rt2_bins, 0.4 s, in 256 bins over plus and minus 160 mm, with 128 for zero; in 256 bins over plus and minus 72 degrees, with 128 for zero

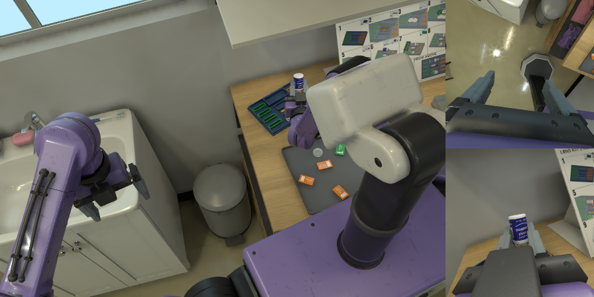R 661 -256 928, 89 -45 -3, -45 -89 0, 31. L 340 341 1205, 0 0 -100, 0 -100 0, 94. Base. Camera -71 197 1827, 56 -12 -82, -39 -91 -14

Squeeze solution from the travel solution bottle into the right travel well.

0 128 128 128 128 128 128 252 128 128 128 128 128 128 0 128 128 128
